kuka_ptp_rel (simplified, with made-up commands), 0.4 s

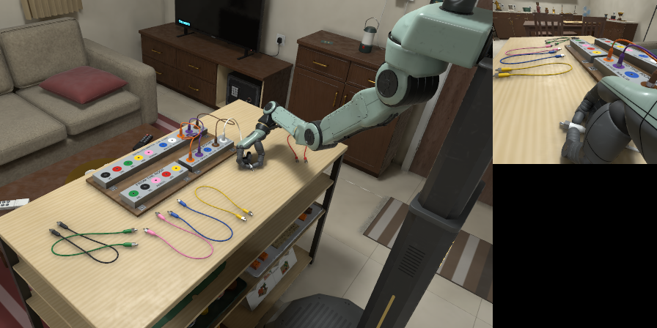R joints 26 35 47 44 -105 -69, 567 -74 -2, -44 31 -84, 54 84 3, 0, tips 25 41 128, 25 66 130, 8 52 87, -14 49 78. Torso joints 656. Base. Camera -179 964 931, 49 -65 -58, -76 -64 9

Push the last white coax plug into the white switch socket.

PTP_REL {A1 0.08, A2 -1.09, A3 4.05, A4 0.55, A5 -2.11, A6 1.98}
SET_thumb({thumb_x 0.0, thumb_y 1.6, thumb_z -1.2})
SET_index({index_x 0.0, index_y -1.6, index_z -1.2})
SET_middle({middle_x 0.1, middle_y 0.5, middle_z -4.7})
SET_ring({ring_x -0.5, ring_y 0.3, ring_z -2.4})
